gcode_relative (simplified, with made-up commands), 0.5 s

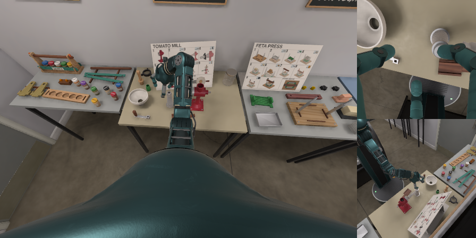R 615 75 172, 11 21 -97, -45 -86 -24, 68, tips 0 -43 152, 37 21 152, -36 21 152. Base. Camera 97 -1 721, 51 -1 -86, -2 -100 0

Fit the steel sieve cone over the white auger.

G91 G1 X27.7 Y-31.9 Z-4.0 A-3.1 B1.4 C23.4 S72.7
M100 (thumb) 0.0 -2.1 0.5
M100 (index) 2.4 2.0 1.0
M100 (middle) -3.0 1.7 1.0
